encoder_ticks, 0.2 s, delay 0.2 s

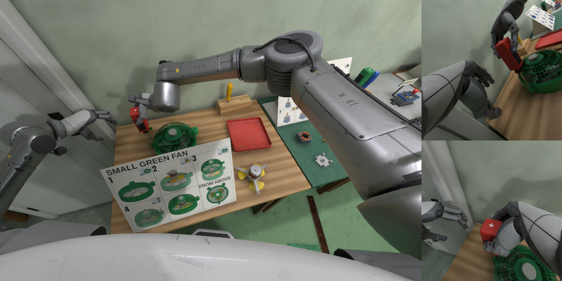R joints 91 7 -91 71 -122 29 -81, 545 332 241, -21 56 -80, 94 35 -1, 36, tips 14 24 134, 25 76 135, 7 76 135, -11 75 131. L joints -16 52 12 124 66 -48 -12, 499 458 203, 32 -14 -94, -85 39 -35, 63, tips 12 -11 134, 25 -91 135, 6 -91 135, -11 -91 131. Torso joints 883. Base. Head 5 56. Camera 124 8 730, 56 4 -83, 8 -100 0
3087,2129,1011,2860,661,2377,1123,36,14,24,134,25,76,135,7,76,135,-11,75,131,1867,2635,2190,3459,2804,1498,1909,63,12,-11,134,25,-91,135,6,-91,135,-11,-91,131,883,0,0,2048,2101,2680

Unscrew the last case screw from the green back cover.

3114,2150,1026,2896,672,2406,1136,21,19,66,117,23,52,127,6,62,131,-12,69,130,1865,2633,2191,3464,2800,1497,1913,60,12,-13,134,25,-89,135,6,-89,135,-11,-89,131,883,0,0,2048,2102,2679
